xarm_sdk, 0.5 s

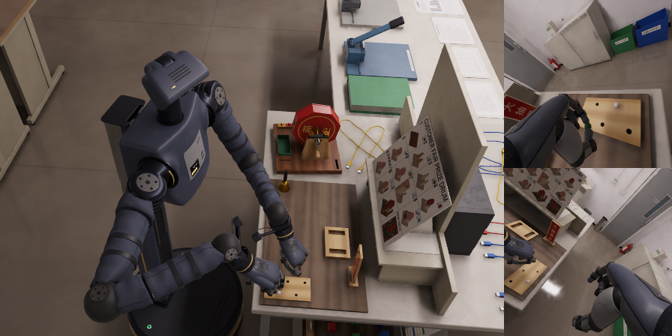R 449 -294 323, -1 0 -100, 97 25 0, 46, tips 15 5 125, 15 88 125, 6 44 74, -10 40 66, -21 39 59. L 476 -62 61, 0 -2 -100, -83 56 -1, 2, tips 17 -34 106, 19 -58 107, 7 -45 65, -10 -42 57, -22 -41 52. Base. Camera 620 -974 1535, -21 66 -73, 95 32 2
right.set_servo_cartesian([449.4, -293.5, 323.2, -179.7, -0.2, 104.7])
right.set_gripper_position(406)
right.move_thumb(15.3, 5.3, 124.7)
right.move_index(15.4, 88.4, 125.4)
right.move_middle(6.0, 43.8, 74.3)
right.move_ring(-9.9, 40.3, 66.0)
right.move_little(-21.3, 38.9, 59.4)
left.set_servo_cartesian([475.8, -61.8, 61.4, -179.4, -0.7, -123.7])
left.set_gripper_position(22)
left.move_thumb(17.4, -33.8, 106.0)
left.move_index(18.5, -58.0, 107.1)
left.move_middle(6.8, -44.5, 64.9)
left.move_ring(-10.1, -41.7, 57.4)
left.move_little(-21.6, -40.8, 52.3)
base.move(0.0, 0.0, 0.0)

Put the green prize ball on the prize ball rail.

right.set_servo_cartesian([449.1, -292.7, 323.6, -179.7, -0.1, 104.7])
right.set_gripper_position(409)
right.move_thumb(15.2, 4.7, 124.7)
right.move_ring(-10.0, 40.4, 66.1)
right.move_little(-21.1, 39.5, 58.7)
left.set_servo_cartesian([441.5, 45.0, 98.6, -177.9, -4.2, -113.1])
left.set_gripper_position(0)
left.move_thumb(17.2, -35.6, 104.8)
left.move_index(19.0, -54.8, 105.8)
left.move_middle(6.8, -44.4, 64.4)
left.move_ring(-10.2, -41.8, 57.4)
left.move_little(-21.3, -40.6, 52.8)
base.move(0.0, 0.1, 0.0)
